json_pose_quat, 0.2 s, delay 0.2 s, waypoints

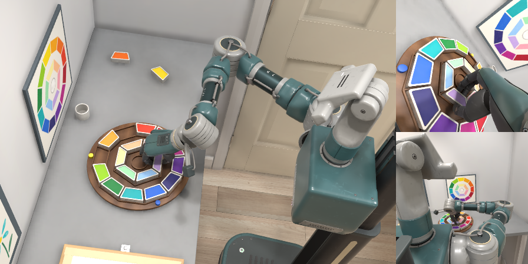R 488 -34 35, 2 -20 -98, 99 13 0, 24, tips 15 26 125, 24 65 125, 6 64 126, -10 43 56, -22 42 51. Base. Camera 359 693 1181, 2 -60 -80, -98 -19 11
{"arm": {"position": [0.488, -0.034, 0.035], "rotation": [0.075, 0.656, 0.748, -0.069], "gripper": 0.024, "thumb": [0.015, 0.026, 0.125], "index": [0.024, 0.065, 0.125], "middle": [0.006, 0.064, 0.126], "ring": [-0.010, 0.043, 0.056], "little": [-0.022, 0.042, 0.051]}, "base": [0.000, 0.000, 0.000]}

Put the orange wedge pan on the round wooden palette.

{"arm": {"position": [0.489, -0.036, 0.063], "gripper": 0.049, "thumb": [0.014, 0.012, 0.125], "index": [0.024, 0.079, 0.125], "middle": [0.006, 0.080, 0.125], "ring": [-0.010, 0.040, 0.060], "little": [-0.022, 0.041, 0.054]}, "base": [0.001, 0.001, 0.000]}
